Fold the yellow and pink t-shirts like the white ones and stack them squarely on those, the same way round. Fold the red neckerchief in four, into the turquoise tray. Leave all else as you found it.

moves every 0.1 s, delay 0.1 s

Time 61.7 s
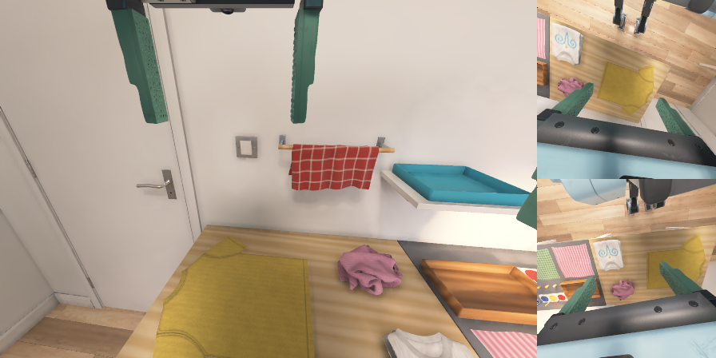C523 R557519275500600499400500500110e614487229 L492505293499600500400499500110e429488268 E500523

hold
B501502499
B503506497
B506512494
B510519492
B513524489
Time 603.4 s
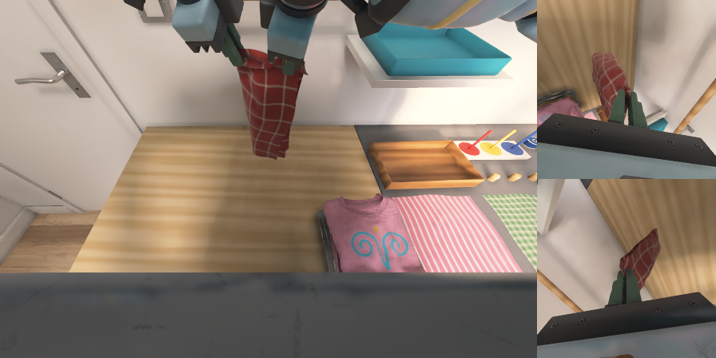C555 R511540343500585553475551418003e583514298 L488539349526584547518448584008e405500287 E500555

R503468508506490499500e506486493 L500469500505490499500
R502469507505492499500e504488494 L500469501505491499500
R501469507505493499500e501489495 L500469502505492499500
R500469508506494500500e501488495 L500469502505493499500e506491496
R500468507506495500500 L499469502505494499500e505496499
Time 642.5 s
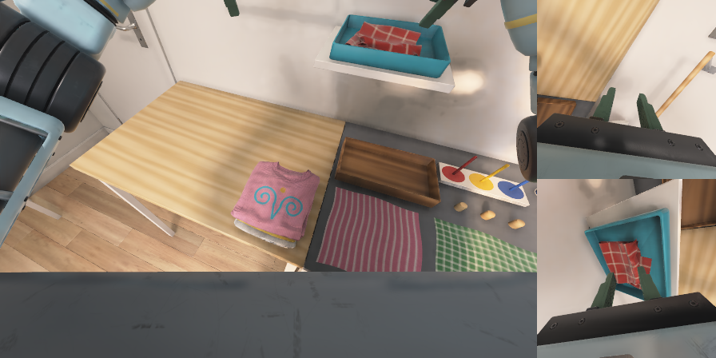C555 R582531369514579560463560429039e604545295 L483530389512580558496442581039e437527304 E500555

R525500487500504500500 B500500522
R523500488500504500500 B500500521
R522500488500504500500 B500500520
R521500487500504500500e516500489 B500500520
R520500487500504500500e517498488 B500500519
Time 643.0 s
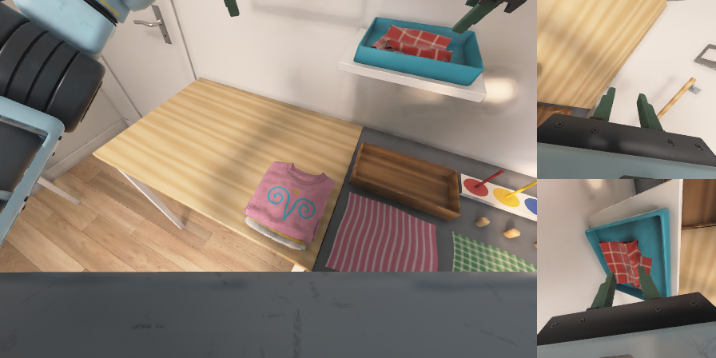C555 R594531363518579559458561432039e611547290 L483530389512580558496442581039e438527305 E500555

R519500488500504500500e516498488 B500500518
R517500489499503500500e514498489 B500500517
R516500490499503500500e512497490 B500500515
R515500491500503500500e512498489 B500500514
R513500491 B500500513
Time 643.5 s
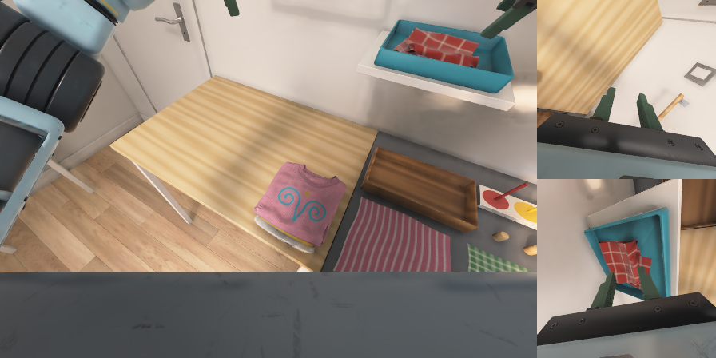C555 R603531357522579557454560435039e619546284 L483530389512580558496442581039e438527305 E500555

R511501491500502500500 B500500512
R510500492 B500500510
R509500494500502500500e507498493 B500500508
R508500495e507497493 B500500507
R506500496500501500500 B500500506
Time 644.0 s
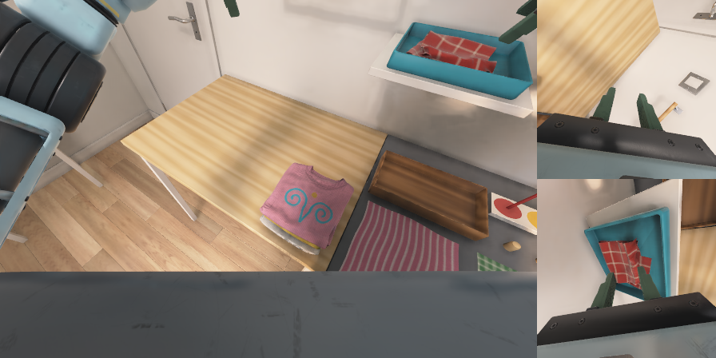C555 R609531353524579557452560437039e624546279 L483531389512580558496442581039e437527304 E500555

R504500497500501500500 L500500500 B500500505
R503500498
B500500501
hold
hold
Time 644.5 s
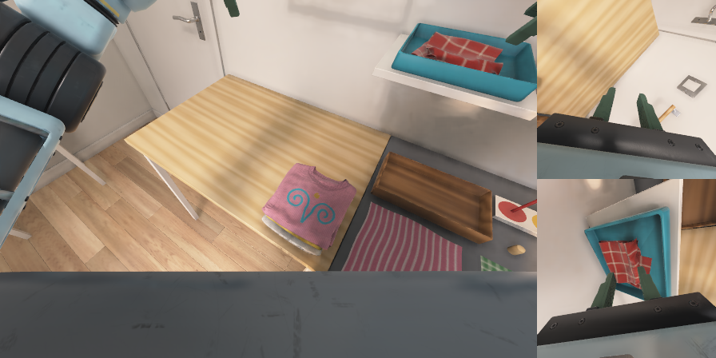C555 R611531352525579556451560437039e624546278 L483531389512580558496442581039e437527304 E500555

R500500500500501501500
R500500500500503503503
R500500501500507506500e500495500
R499500501500510509500e501493499
R499500501500512511500e500491501
R499501502499513512500e499491502
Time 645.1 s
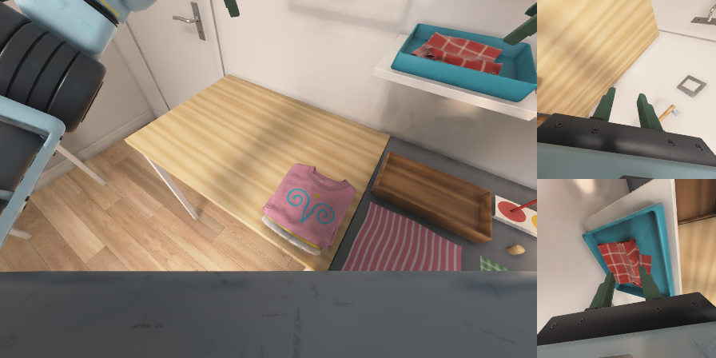C555 R610532352523581554438555444042e624544278 L483531389512580558496442581039e437527305 E500555

R500501503499514512500e499491501
R500500503499515512500e498491502
R499501503499515512500e498492502
R499502503499515511503
R500501503499515511500e498493502
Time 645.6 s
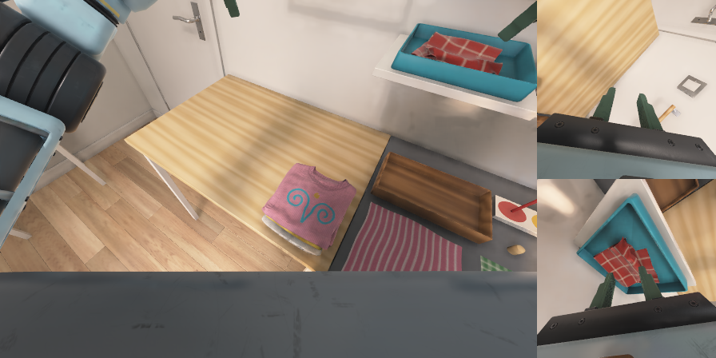C555 R610532354518587547415538463043e623539280 L483531389512580558496442581039e437527304 E500555

R500502503499515511500
R500503503499516510500e498492502
R500505504498516509500
R500508504498516509500e497497503
R500512505497516509500e497499503
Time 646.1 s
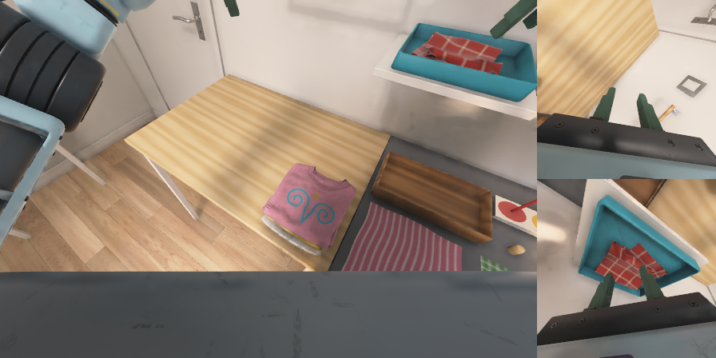C555 R610534356515591540402520491045e622537281 L483531389512580558496442581039e437527304 E500555

R501513505497516508500e498498502
R500515505497516507500e498497502
R500515505497515505500e499497500
R501514505497513504500e499497500
R501510503498509503500e500496500
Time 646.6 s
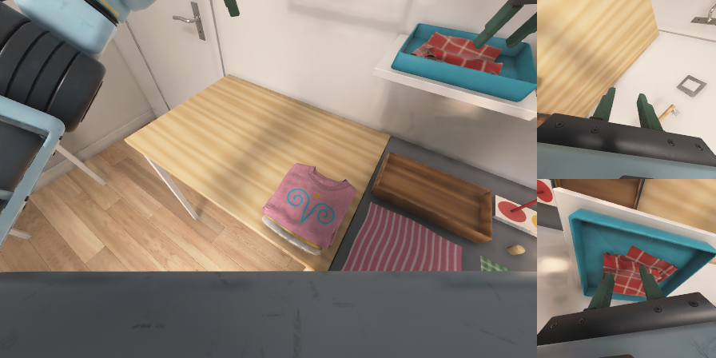C555 R610541358513594531402508517045e621535282 L483530389512580558496442581039e437527304 E500555

R500505502499506502500e501496498
R500503501
hold
hold
hold
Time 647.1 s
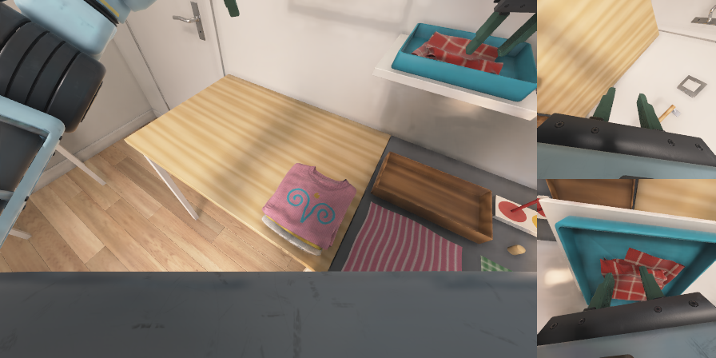C555 R611544359513595528404506526045e621534282 L483531389512580558496442581039e437527304 E500555

R501501500500499500500
R502503500500497501503
R503506501499495501500
R503510502498493501500e502500499
R502513503498494501500
R502513502498496501500
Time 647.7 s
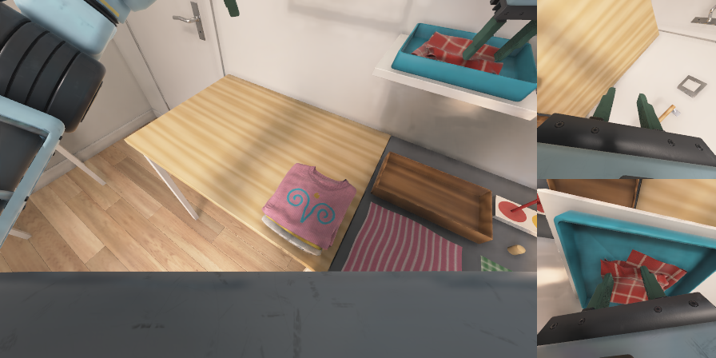C555 R612547359510596527402505518048e622535281 L483531389512580558496442581039e437527304 E500555

R502513501
R501512501499500500500
R501508501499500500500
R500505500
R500504500
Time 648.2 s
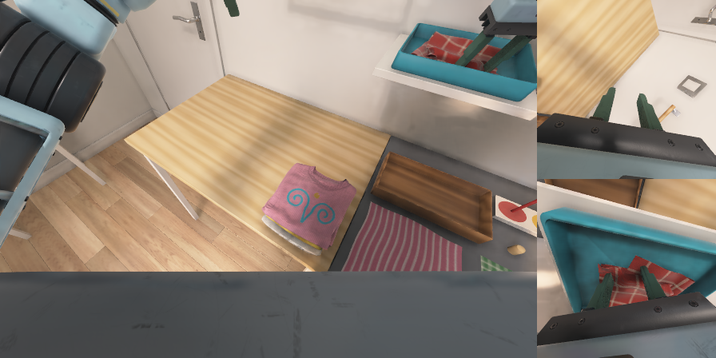C555 R613553360508596526401504516047e622537281 L483530389512580558496442581039e437527304 E500555

hold
hold
R501503500499500498497
R501502500499500497493
R503502500
R504503500499501498495
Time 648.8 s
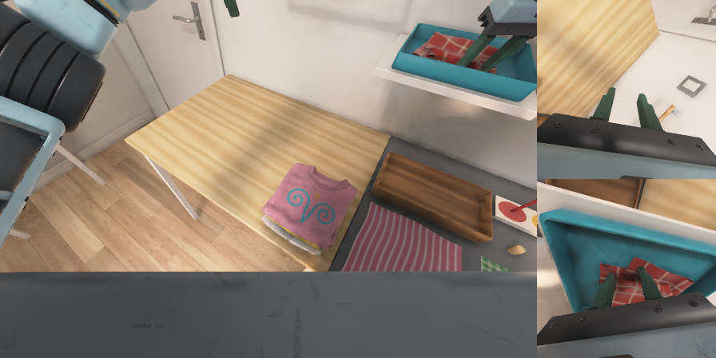C555 R612552360510596525401506516041e622537281 L483531389512580558496442581039e437527304 E500555

R505503499
R505503499499500498495
R506503500
R506503500499500498494
R505503499
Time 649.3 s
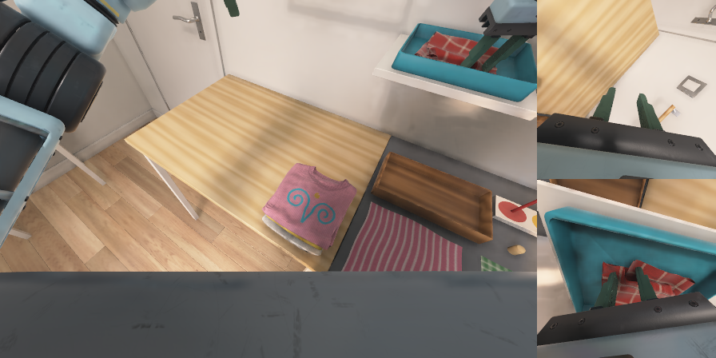C555 R614552360511596525402507516032e622537281 L483531389512580558496442581039e437527304 E500555

R505503499500501498495
R506503500
R506503500499501499494
R506503500499501498500
R505503500
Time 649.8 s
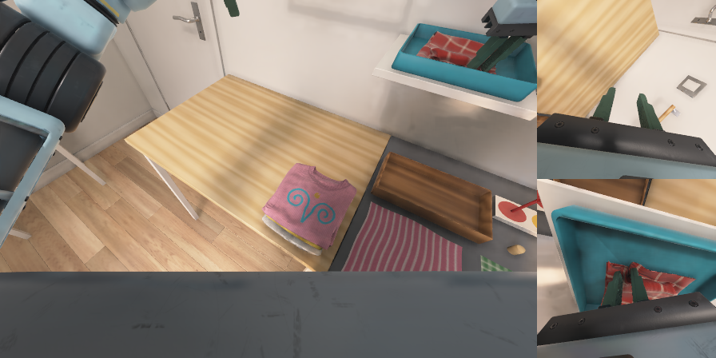C555 R616552360513596524402509517016e622536280 L483530389512580558496442581039e437527305 E500555

hold
hold
hold
R502501500
R502499499
R501495499
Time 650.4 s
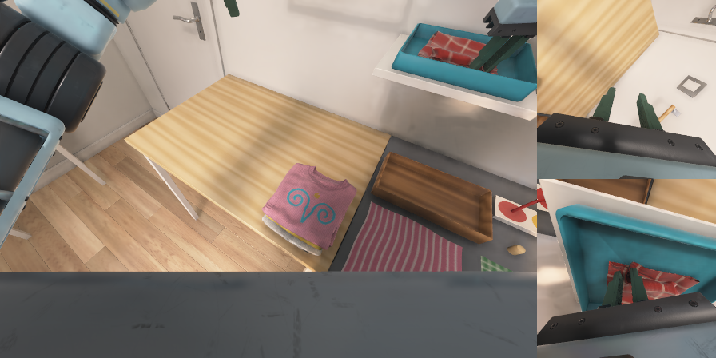C555 R616552359514596524402510517016e622536280 L483531389512580558496442581039e437527304 E500555

R499490498
R497486498e499489499
R496484499501501501503e499484500
R496484501502504502500e497488502
R494486503502506502505e495491503
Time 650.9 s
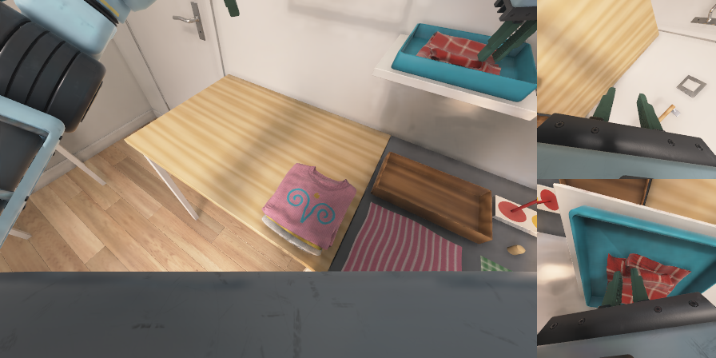C555 R615545359513596525402509520018e622531281 L483531389512580558496442581039e437527304 E500555

R492487504502506503500e495492502
R492490504502506503500e495493503
R494493503502505502500e497495502
R496496502501503502500
R498499501
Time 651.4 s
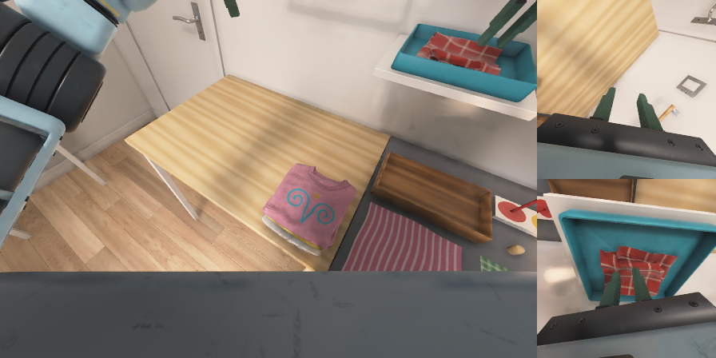C555 R612540361512596526404504529021e619528282 L483531389512581558496442581039e437527304 E500555

hold
hold
R500500500
R500500500500501500507
R500500501500502500500
R499500503500504501519
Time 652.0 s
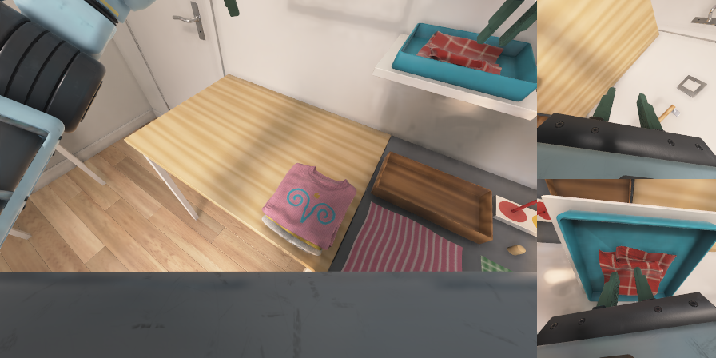C555 R611540361512596526405503530028e619527282 L483530389512580558496442581039e437527304 E500555

R497500506499507502500
R496501508498510502521
R496502509498511502500
R496503510498512503512
R497503508498511502500
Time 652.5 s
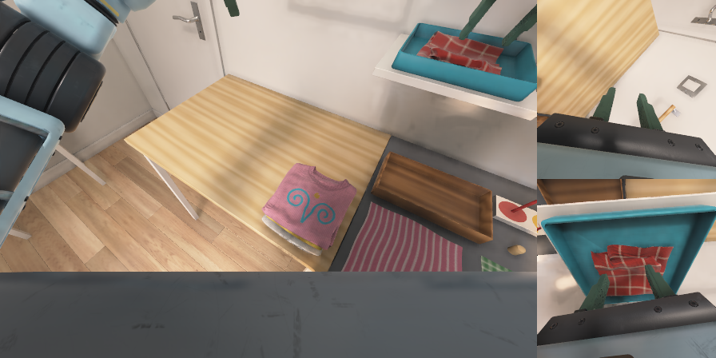C555 R610541365512597522412500547072e613525287 L483530389512580558496442581039e437527304 E500555

R498504506498508501500
R499506505499506501500
R500509504499504501500
R500513503499503501500
R500515502499502501500
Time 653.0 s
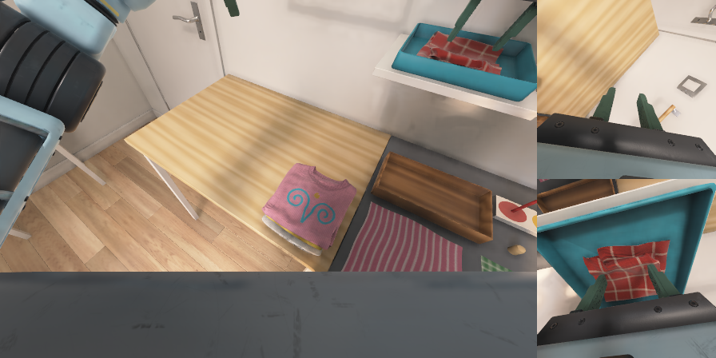C555 R609545367512598518417500556072e609526290 L483530389512580558496442581039e437527304 E500555

R501514502
R502513503
R502512503
R502510503
R501507502
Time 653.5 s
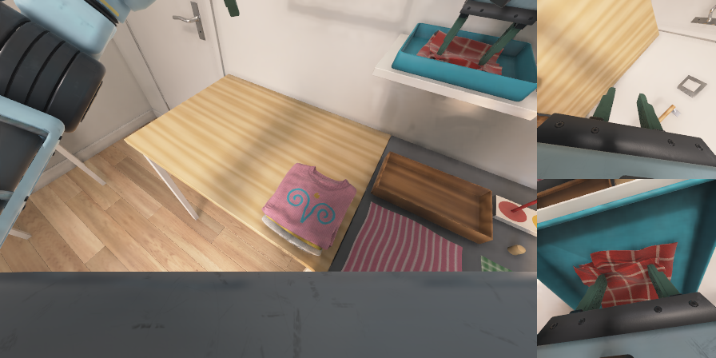C555 R610551369512598517418500557072e610529290 L483530389512580558496442581039e437527304 E500555

R501504501
hold
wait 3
R500501500
R499500498
R498500497
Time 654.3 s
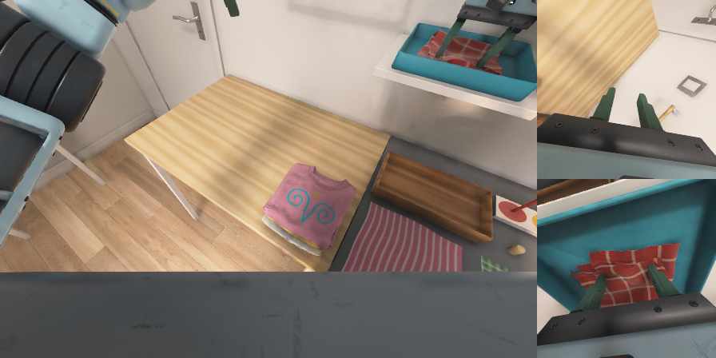C555 R610552369512598517418500557072e610530290 L483530389512580558496442581039e437527304 E500555

R497501496
R496500495
R496500495
R496501495
R496501496
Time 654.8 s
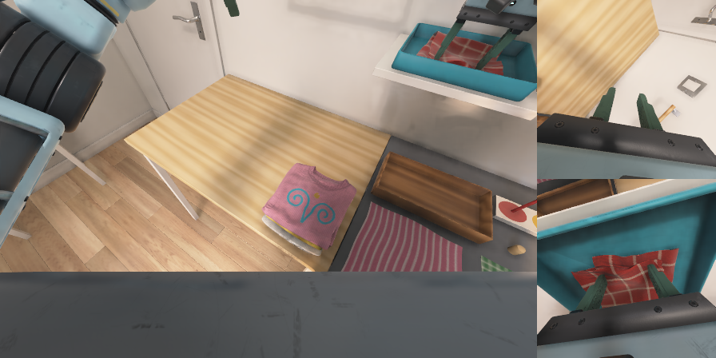C555 R608552367512598517418500557072e612532288 L483530389512580558496442581039e437527304 E500555

R496500496
R497500497
hold
R499501499
hold
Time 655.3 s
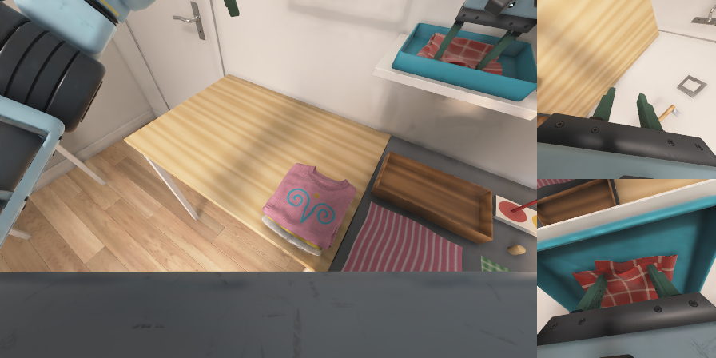C555 R607552365512598517418500557072e613532288 L483530389512580558496442581039e437527304 E500555

R500500500
hold
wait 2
R500498500
R500495500501500500503
R500489501501500499503e499492498
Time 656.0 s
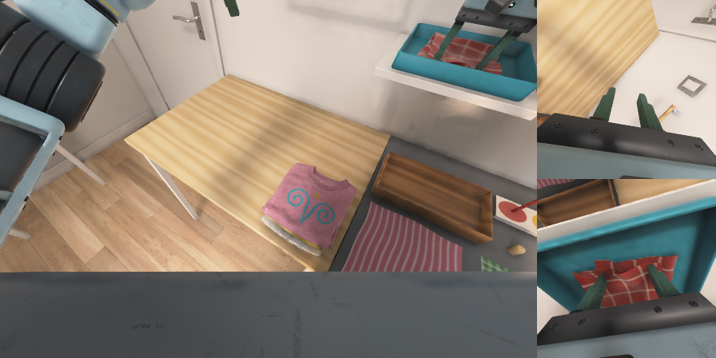C555 R607552365512598517418500557072e613532288 L483530389512580558496442581039e437527304 E500555

R501485502502500498500
R502484504503500498500
R504486506504500498504
R507486510505500497500
R510487513506500496500
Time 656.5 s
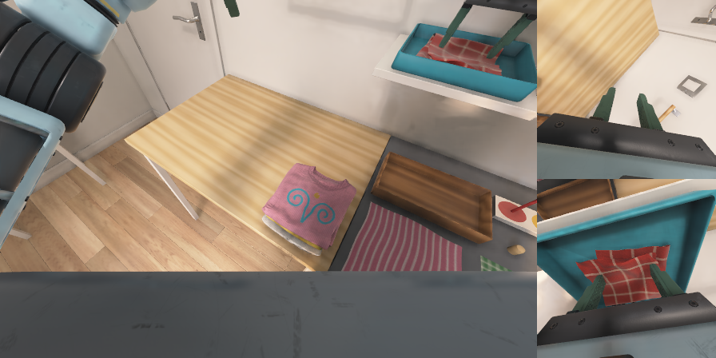C555 R608544367515596523418500557079e611527288 L483531389512580558496442581039e437527304 E500555

R512489517506500495500
R513491519507500495504
R512494519507500495500
R513498518507500495500
R513500519507500495500
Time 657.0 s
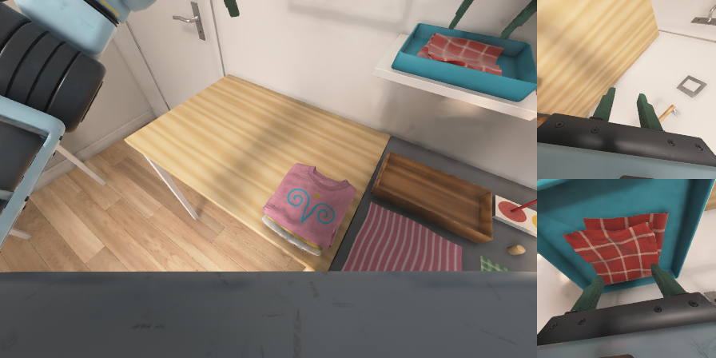C555 R614540376523591533418500557083e608525290 L483531389512580558496442581039e437527304 E500555

R514502520508500495500
R514504521508501495500
R514505520507501495500
R510505516505500496500
R507506511504500497500
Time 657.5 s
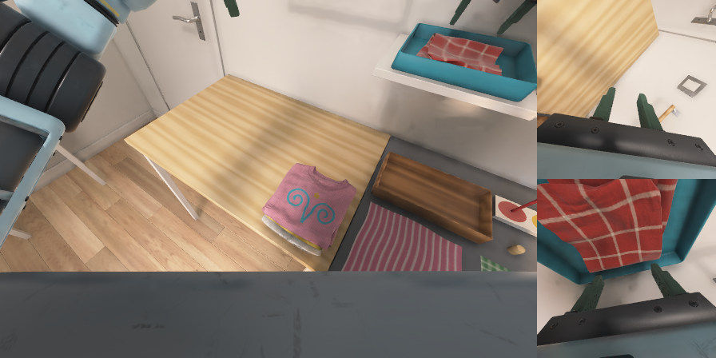C555 R622541387532584545418500557083e605526292 L483531389512580558496442581039e437527304 E500555

R505511507
R504515504
R502518502500500501500
R500518501499500501500
R500515501
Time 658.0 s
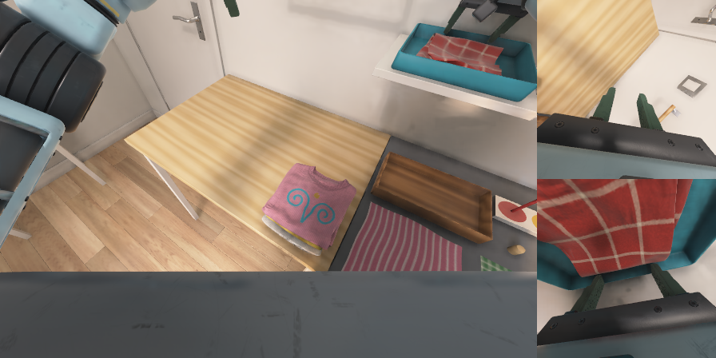C555 R624548390533582546418500557083e607530292 L483531389512580558496442581039e437527304 E500555

R500508501
R500504500
hold
hold
R501503500499500501500
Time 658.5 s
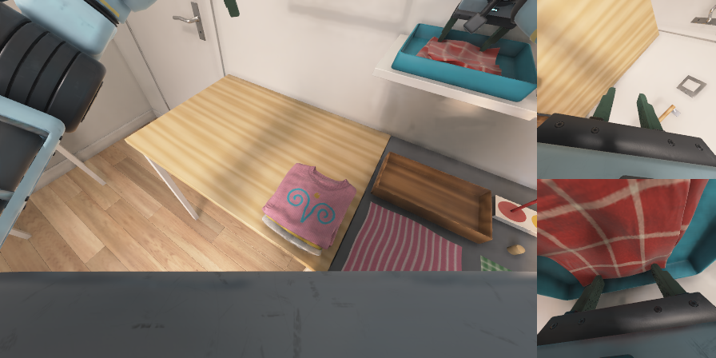C555 R624551390533582546418500557083e607532292 L483531389512580558496442581039e437527305 E500555

hold
hold
R501500500
R500496500
R499490500e498490499
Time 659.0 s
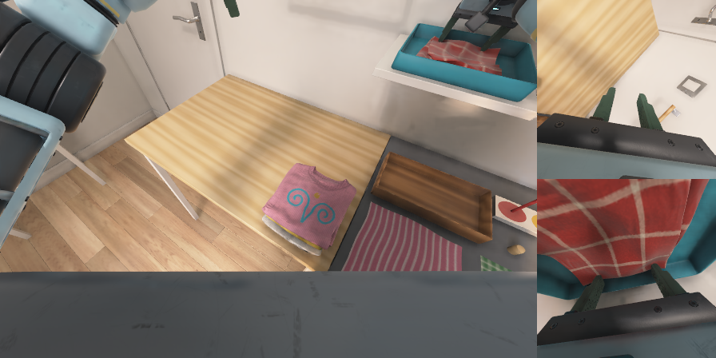C555 R624550390532583545418501557083e606531292 L483531389512580558496442581039e437527304 E500555

R498483498
R497480495
R495481493500499501497
R495482489498497501500
R494483484496495502495
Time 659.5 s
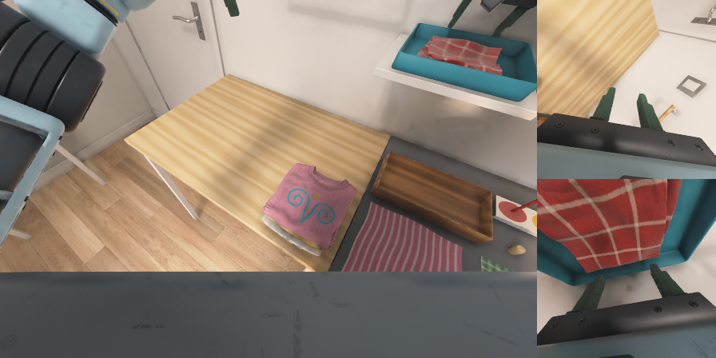C555 R622541387531584545417500556080e607525291 L483530389512580558496442581039e437527304 E500555

R492485480495494503500
R492488478494493504494
R491491478494493504500
R491495478493493503495
R491499479493493503500
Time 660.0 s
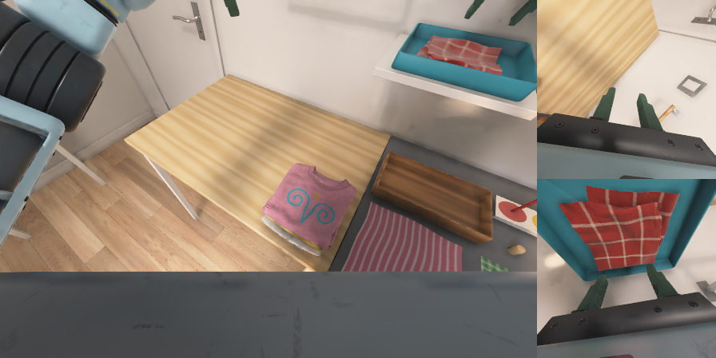C555 R617535375520590539411500545064e612524287 L483530389512580558496442581039e437527304 E500555

R492500479493493503493
R492501478493493502500
R491501478493493502495
R492502480494494503500
R493503483495494503500
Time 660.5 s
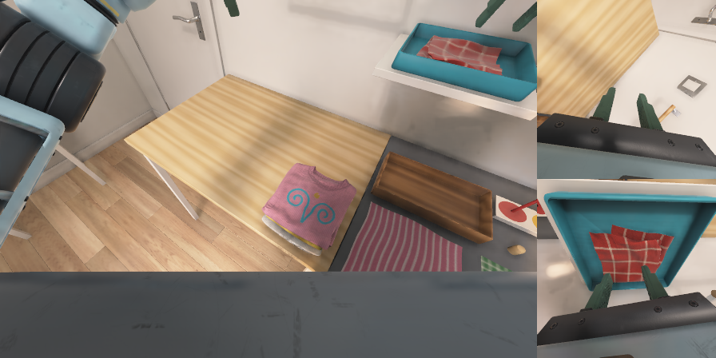C555 R613535365512594531406501534052e616525284 L483530389512580558496442581039e437527304 E500555

R496503487496496502500e507498494
R497502492497497501500e505495494
Re501497499
hold
hold
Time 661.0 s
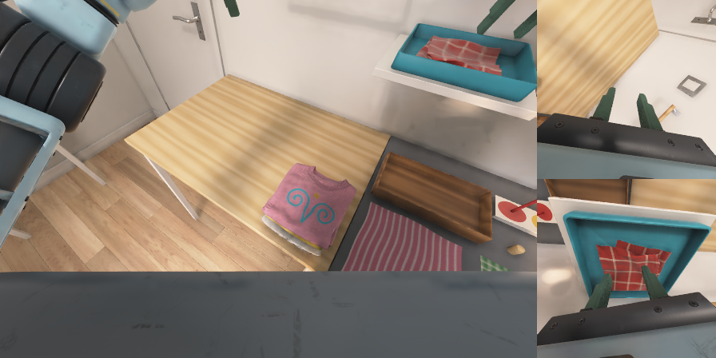C555 R611536360508596526404500529052e619525282 L483531389512580558496442581039e437527304 E500555

R500500500
hold
R500500499500501500495
R500501499501502499500
R499503498502503499492
R498505497504506498500
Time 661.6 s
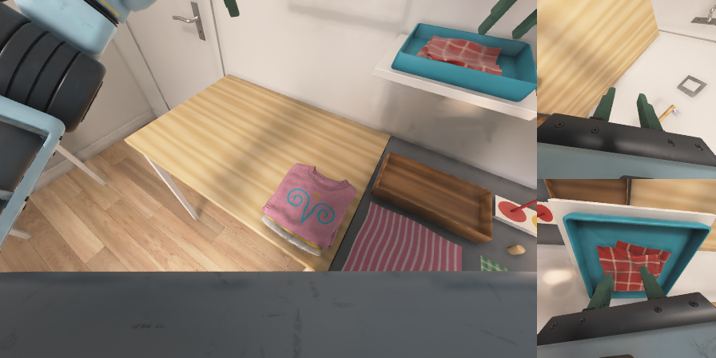C555 R611537360509596527405500530040e620526281 L483531389512580558496442581039e437527304 E500555

R498507495506508497489
R498509494508510497500
R498510494509510497491
R498511495508509496500
R498511497507508497493
